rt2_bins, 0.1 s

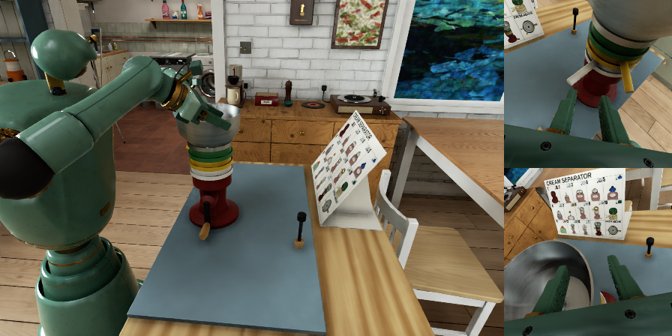R 579 -62 358, 68 48 -55, 47 -87 -17, 52. L 464 169 248, 49 -63 -61, -79 -61 -1, 30. Base. Camera 720 -783 593, -8 89 -45, 100 9 1

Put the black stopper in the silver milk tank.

0 136 125 135 127 127 128 131 128 128 128 128 128 128 185 128 128 128
